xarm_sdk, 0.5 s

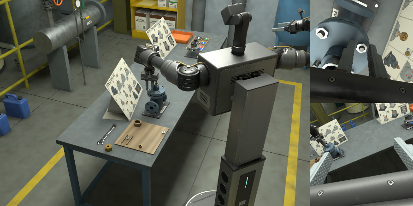R 334 -521 1393, 82 49 -29, 50 -87 -4, 110. L 636 209 979, 0 0 -100, 62 79 0, 24. Base. Camera -1101 979 2118, 76 -35 -55, -42 -91 0
right.set_servo_cartesian([333.7, -520.7, 1393.4, -171.5, -73.0, 21.8])
right.set_gripper_position(850)
left.set_servo_cartesian([636.3, 209.4, 978.8, 179.8, -0.2, 142.0])
left.set_gripper_position(184)
base.move(0.0, 0.0, 0.0)

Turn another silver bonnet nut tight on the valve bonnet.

right.set_servo_cartesian([333.6, -520.8, 1393.4, -171.5, -73.0, 21.9])
left.set_servo_cartesian([636.1, 208.9, 978.5, 179.7, -0.1, 196.5])
